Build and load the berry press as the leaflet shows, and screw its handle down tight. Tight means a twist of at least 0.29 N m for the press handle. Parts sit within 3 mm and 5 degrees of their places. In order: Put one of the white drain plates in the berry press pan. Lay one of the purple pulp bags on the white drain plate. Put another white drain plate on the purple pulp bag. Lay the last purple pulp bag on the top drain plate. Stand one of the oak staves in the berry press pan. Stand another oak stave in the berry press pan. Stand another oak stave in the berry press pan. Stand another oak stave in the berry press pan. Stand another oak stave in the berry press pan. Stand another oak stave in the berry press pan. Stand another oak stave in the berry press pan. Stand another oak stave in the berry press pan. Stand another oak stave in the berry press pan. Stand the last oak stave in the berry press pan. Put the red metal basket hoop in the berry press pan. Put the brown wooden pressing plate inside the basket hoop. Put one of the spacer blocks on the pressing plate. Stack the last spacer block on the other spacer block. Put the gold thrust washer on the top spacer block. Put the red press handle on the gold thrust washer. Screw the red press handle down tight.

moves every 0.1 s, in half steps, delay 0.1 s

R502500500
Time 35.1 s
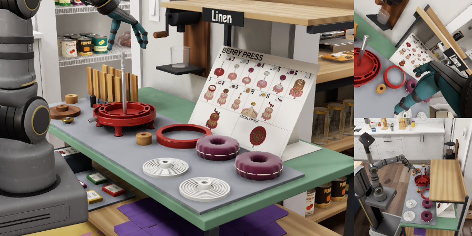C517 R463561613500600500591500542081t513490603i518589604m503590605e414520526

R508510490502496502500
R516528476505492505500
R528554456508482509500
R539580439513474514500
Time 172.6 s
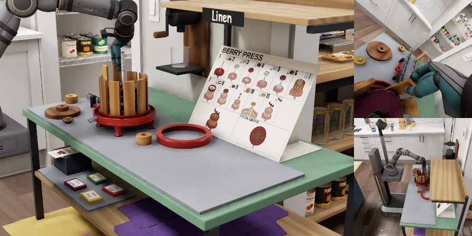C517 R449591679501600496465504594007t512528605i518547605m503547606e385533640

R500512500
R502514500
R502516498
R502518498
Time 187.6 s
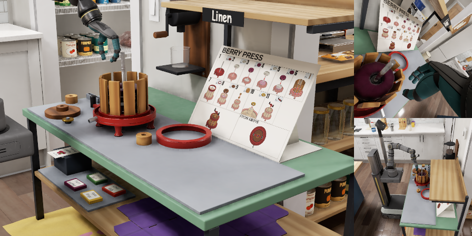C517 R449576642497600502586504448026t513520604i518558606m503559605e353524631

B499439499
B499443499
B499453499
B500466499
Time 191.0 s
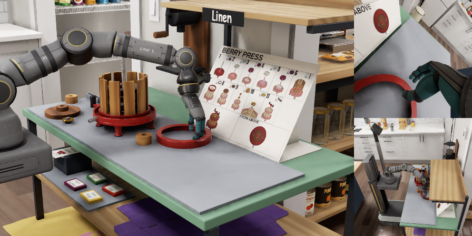C517 R512627612488595529535531412032t513517604i518561606m503562605e428563619

R500546502t500503500i500496500m500497500
R500530500t500505500i500494500m500495500
Rt500505500i500494500m500495500
R500506500t500504500i500494500m500495500
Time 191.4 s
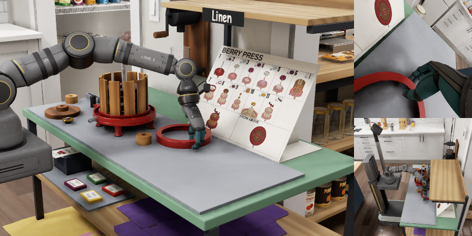C517 R512633612488595529535531412023t513521604i518556606m503557605e429565619

Rt500504500i500494500m500495500
Rt500504500i500494500m500495500
Ri500499499m500494499
Rm500494500
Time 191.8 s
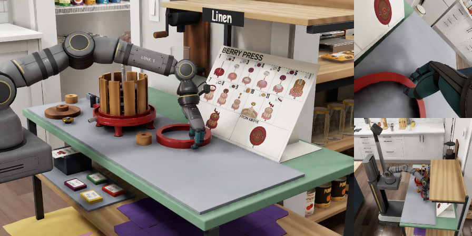C517 R512633612488595529535531412014t513525604i518552606m503552605e429566619

Rt500501500i500496499m500499500
Rt501507498i500493499m500499499
Rt501513496i500490498m500497498
Rt501516495i499489497m500496498
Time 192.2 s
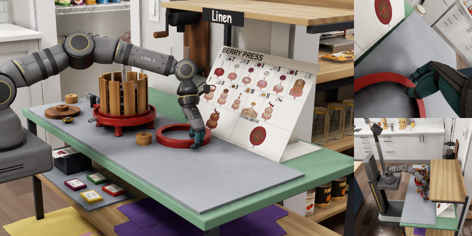C517 R512634613488595529535531412012t513526604i518550606m503550605e429566619

Rt501514495i499489496m500496498
Rt502515495m500495498
R500494498
R500474498t502514496
R497450496
R488420492502498500500
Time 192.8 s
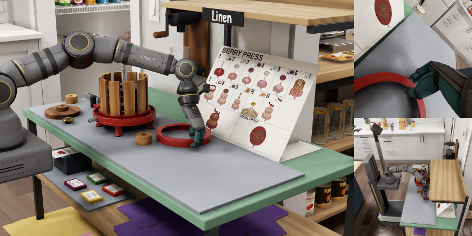C517 R512631612488595528535531412012t513525604i518549605m503550605e428564619

R477400486
R466382480502496500500
R456372476500496500500m501497499
R452368475500494502500e448426496
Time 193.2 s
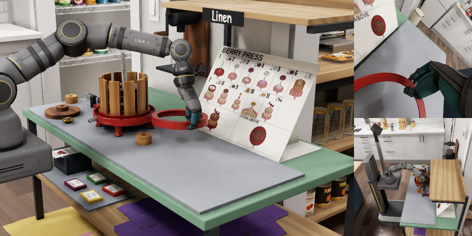C517 R507613610489595529537531412012t513525604i518549605m503550605e422553619

R450366473500494502500
R450366475500494502500
R447366482500492502500
R445368501500492502500
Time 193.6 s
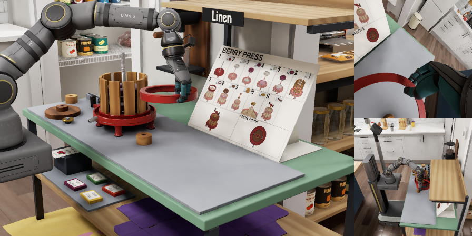C517 R499591606488595528540531414012t513525604i518549605m504550605e414542617

R441374522500490502500
R439386551500490502500
R439398573500488502500
R439414594500488502500
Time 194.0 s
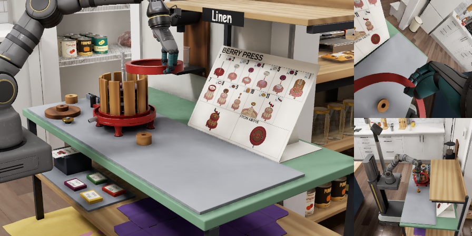C517 R489572612486595527545530416012t513525604i518549605m504550605e405534616

R438430606502486502500
R433456615502486502500
R430484618502486502500
R429520612500486502500e441490522
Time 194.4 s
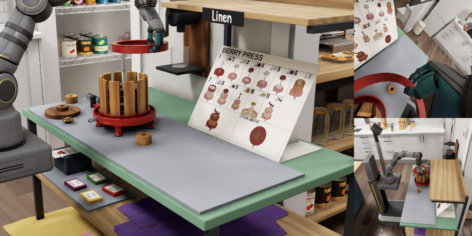C517 R478563630484595526551531420012t513525604i518550605m504550605e397532618

R432548599500486502500
R445572574
R463584548502492502500
R482580522
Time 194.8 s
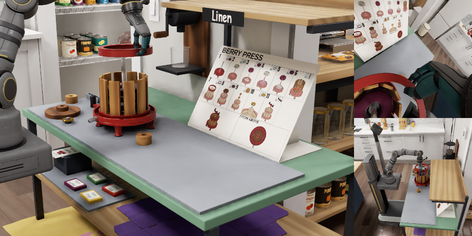C517 R469573644482595525556531423012t513525604i518550605m504550605e388530621

R494564509
R498538502500500500500
hold
hold
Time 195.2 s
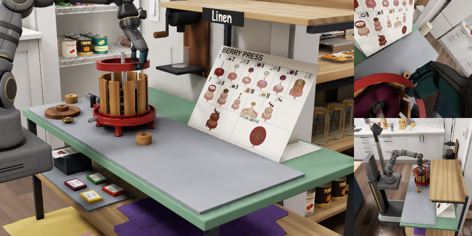C517 R468582645482595524557531424012t513525605i518550606m504550605e387530621

hold
R502498498502500502500
hold
hold
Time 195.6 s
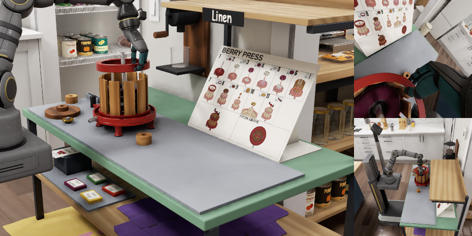C517 R468582645481595525557531424012t513525605i518550605m504550605e387530621

hold
R504514497507500503500
R503528495513500504500
R505538493513500504500
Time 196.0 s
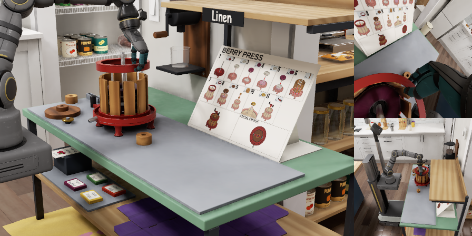C517 R468584645481594527557533425012t513525605i518550605m504550605e387530621

R503538493511500502500
R501534496
R502534498
R500532500
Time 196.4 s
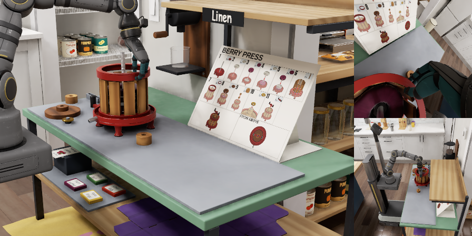C517 R468590645480593531556537426012t513525605i518550606m504550605e387529620

R502528500
R500518500
hold
R500502498
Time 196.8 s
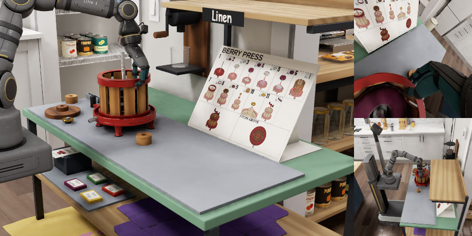C517 R468594645480593531556537426012t513525605i518550606m504550605e387530621

hold
Ri499488496m500497499
hold
hold
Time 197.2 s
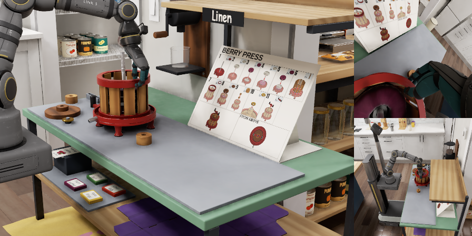C517 R468594645480593531556537426012t513525605i517550606m504550605e387530621

R502500500t501508498i500494498m500499500
R502502500t500501500i501500500m501500500
R502504500t500499500i500501500m500501500
Rt500498500i500501500m500502500
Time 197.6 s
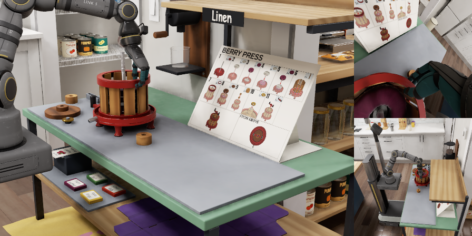C517 R468595645480593531556537426015t513523605i518551606m504551606e388530621

Rt500498500i499502500m500502500
R500496500t500498500i500503500m500503500
R500474500t500493499i500510499m500509499
R500450500t500494500m500508500
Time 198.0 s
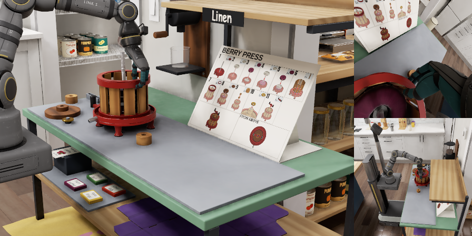C517 R468594645480593531556537426023t513520605i518555606m504556605e388530621

R496432499502494500500t500497500
R490422500504486497500
R480402502505474497500
R472382504509466494500
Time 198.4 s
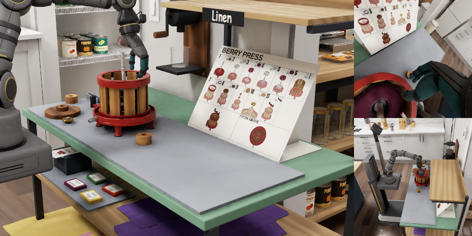C517 R466582645479593532561538431032t512517605i518562605m504561605e386527616

R467368507511460494500
R463364507511458494500
R459374510511454496500
R454388515511454496500
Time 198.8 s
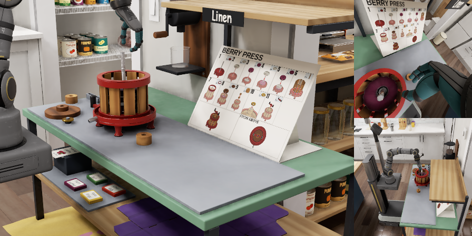C517 R460560646475592532577538449032t512517605i518562605m504561605e383523605

R449412522513452495500
R443436530513452495500
R438464537512452498500
R433490542512452498500
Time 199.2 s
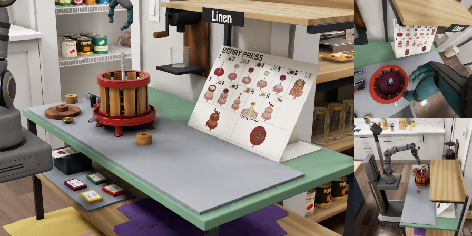C517 R451547651469590531589539475032t512517605i518562605m504561605e381521597

R430516549512452498500
R427536553512450498500
R423550556512450498500e507502442
R424560558512452498500e510504449
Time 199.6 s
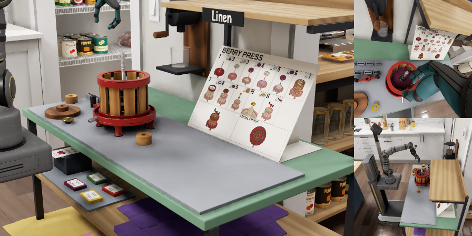C517 R439552659463589527592538503032t512517605i518562605m504561605e381521587

R424568558511452496500
R428574559513452495500
R430582559515452495500
R432588558517454495500
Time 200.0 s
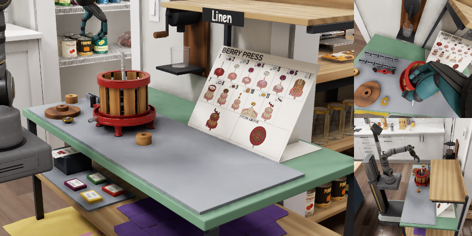C517 R426564669458588522589534531032t512517605i518562605m504561605e382521581

R436596556517454495500
R438600555519456492500
R442606554519456492500
R443612554521456492500e509498533
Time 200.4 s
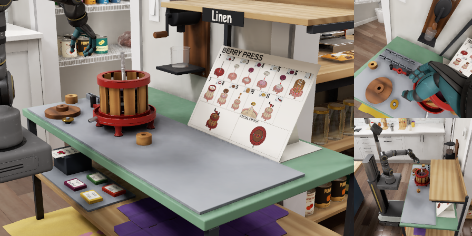C517 R415580678457588519578526556032t512517605i518562605m504561605e383521582

R445614554521456492500e504498550
R447612551521458492500
R456600543517464493500
R467580537515472491500
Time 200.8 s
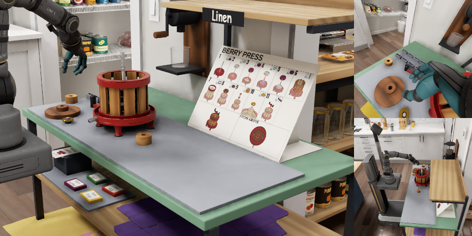C517 R405599686455588517562517576032t512517605i518562605m504561605e382521592

R476566533515476491500
R478562533517476493500
R471576536517472493500
R467584537517470495500
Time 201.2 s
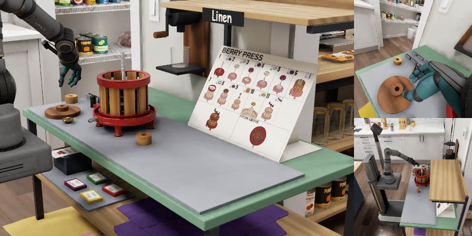C517 R400610692456588517551508586032t512517605i518562605m504561605e370523609

R468576535515474495500
R476558525511480496500
R489532515
hold
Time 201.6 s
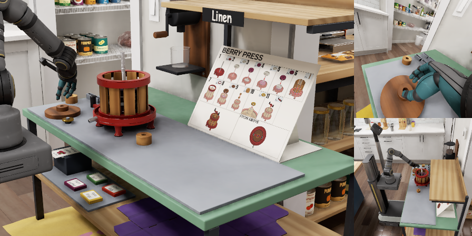C517 R396621697457588518539501592032t512517605i518562605m504561605e368529621

hold
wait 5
Rt500496500i499504501m500496498
Rt500488501i498514502m500485488
Rt500479500i496521500m501476471
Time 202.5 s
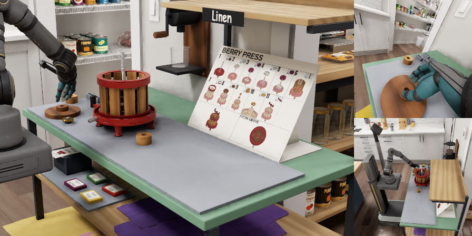C517 R396621697457588518539500592034t512515605i517565606m504558604e368529621

Rt500478499i496520498m501481465
Rt500484498i497513497m501493474
Rm500500486
Rm500500493
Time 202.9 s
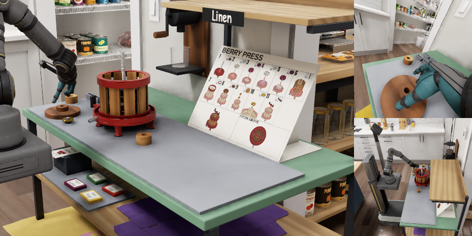C517 R396621697457588518539500592058t512492604i513587604m505537567e368529621

hold
R500502500t500506501i500497501
R500514500t500512501i500491501
R500526500t500510501i500489501
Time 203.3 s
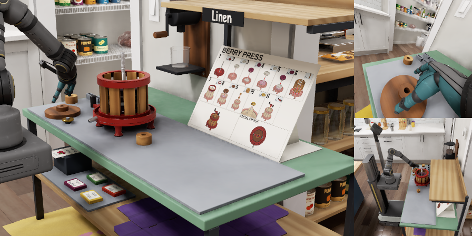C517 R395622697457588518539500592055t512494604i513587605m505537562e368529622

R502536500t500504500i500495500
R502538500t500503500i500495500
R502536500i500497500
R502530500t500507500i500492500m500500498
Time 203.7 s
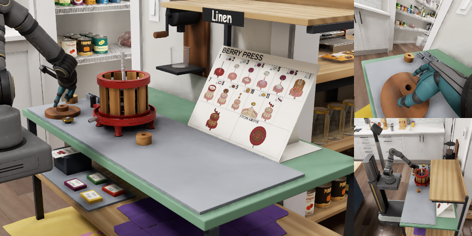C517 R395627697457588518539501592042t513502605i513577605m505537562e367532626

R502520500t500504500i500496500m501500500
R500510500i500495500m500500501
Rt500502500i500495500
Rt500503500i500495500
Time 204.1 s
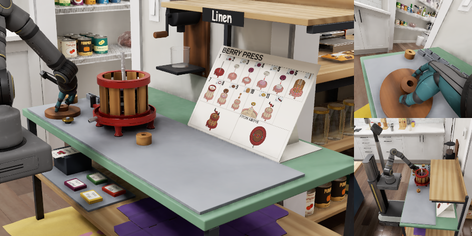C517 R395631697457588518539501592035t513506605i513570605m505537562e367534628

R502502500i500495500
Rt500503500i500495500
Rt500504500i500495500
Ri500498500
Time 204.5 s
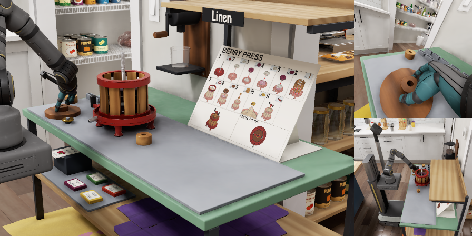C517 R395631697457588518539500592030t513508605i513565606m505537563e367534629

Rt500504500i499500500
Rt499505500
hold
Rt499505500
Rt499505500
hold
R504486497t499504499i500495499m500500499
R507462496t500509498i501489498m500500497
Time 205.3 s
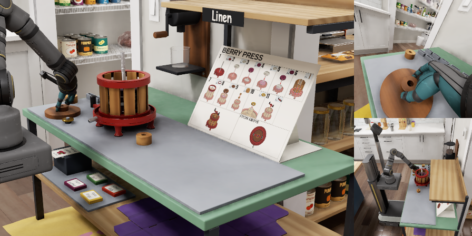C517 R395630697457588518539501592025t513514605i512566605m505537562e367534628

R520430490t501514497i502483497
R538404478t501510499i501489499m500500497
R557386466t501508499i501492499m500500497
R568378460t501510499i501490499e531458412
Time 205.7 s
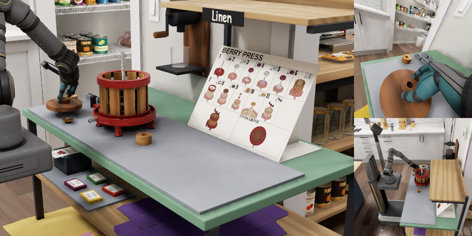C517 R400617695457588518539500592024t513514605i513564605m505537559e370527618

R571374459t501512498i501489498m500500497
R573372459t501514498i501487498
R573372459t502515497i502486497m500500498
R575372457m500500498
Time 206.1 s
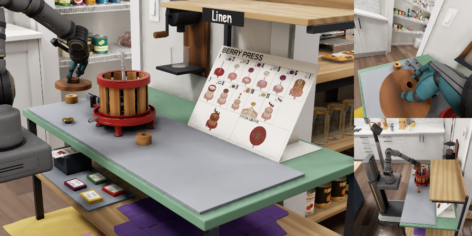C517 R411597688457588518539500592023t513514605i513564605m505537556e376522603

R577376454m500500498
R580380453500500500500i501486497
R590388449m500501498
R595398446
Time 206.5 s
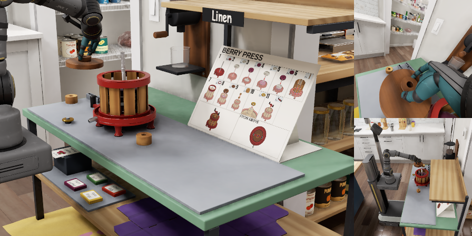C517 R424577681457588518539500592023t513515604i513564605m505537553e381521595

R605410442
R610424437
R611448433
R610478429
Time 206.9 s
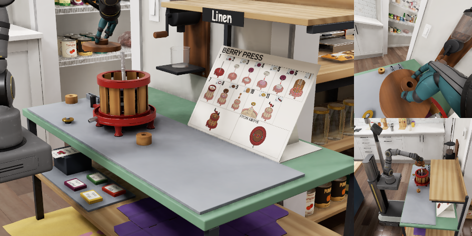C517 R442563671457589518539500592024t513515604i513564605m505538552e382524608

R593500435e562534557
R571510449
R544510467
hold
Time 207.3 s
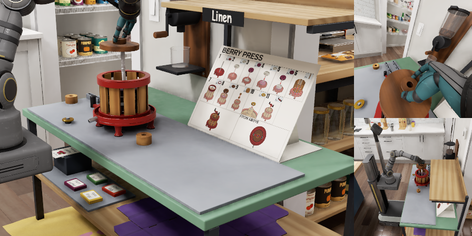C517 R455564662457588518539500592024t513515604i513564605m505538552e390528616

hold
hold
hold
hold
hold
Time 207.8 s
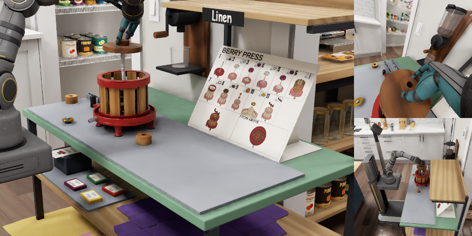C517 R456564661457588518539500592024t513515604i513564605m505538552e391529616

R500502500501500496500
R498508500502500491500
R498520500502500491500
R500534498
R502556498
